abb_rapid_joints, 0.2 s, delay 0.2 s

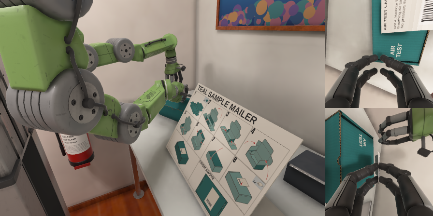R joints -44 -6 44 54 1 -28 22, 559 249 155, 70 61 -38, 38 14 91, 0, tips 18 -6 145, 18 6 145, -18 5 146, -18 -5 147. L joints 22 14 65 17 34 -106 31, 598 400 137, 13 4 -99, -94 -33 -13, 4, tips 18 10 147, 18 -10 147, -18 -10 147, -18 10 147. Torso joints 750. Base. Camera 106 -524 490, 36 83 -42, 90 -42 -7
T_ROB_R: MoveAbsJ [-44.0,-5.8,43.7,53.9,0.7,-28.0,22.5], vmax, fine, tool0;
T_ROB_R: g_MoveTo 0.0;
T_ROB_R: Set_thumb [18.5,-5.6,145.2];
T_ROB_R: Set_index [18.4,5.7,145.5];
T_ROB_R: Set_middle [-18.4,5.2,146.0];
T_ROB_R: Set_ring [-18.4,-5.4,147.0];
T_ROB_L: MoveAbsJ [21.5,14.3,64.5,16.5,34.2,-106.1,31.3], vmax, fine, tool0;
T_ROB_L: g_MoveTo 4.0;
T_ROB_L: Set_thumb [18.4,10.1,146.6];
T_ROB_L: Set_index [18.4,-9.9,146.5];
T_ROB_L: Set_middle [-18.4,-10.4,146.8];
T_ROB_L: Set_ring [-18.4,10.4,146.8];
Set_torso [749.9];
Set_base [0.0,0.0,0.0];

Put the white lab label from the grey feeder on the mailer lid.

T_ROB_R: MoveAbsJ [-44.0,-4.8,41.8,52.6,-0.4,-25.3,22.3], vmax, fine, tool0;
T_ROB_R: g_MoveTo 0.2;
T_ROB_R: Set_thumb [18.5,4.6,139.9];
T_ROB_R: Set_index [18.4,-10.3,137.4];
T_ROB_R: Set_middle [-18.4,-9.2,139.9];
T_ROB_R: Set_ring [-18.4,18.8,131.7];
T_ROB_L: MoveAbsJ [21.5,14.1,64.6,16.5,34.2,-106.1,31.3], vmax, fine, tool0;
T_ROB_L: g_MoveTo 4.2;
T_ROB_L: Set_index [18.4,-10.2,146.7];
T_ROB_L: Set_middle [-18.4,-10.4,147.2];
T_ROB_L: Set_ring [-18.4,10.5,147.1];
Set_base [-0.1,-0.1,0.0];
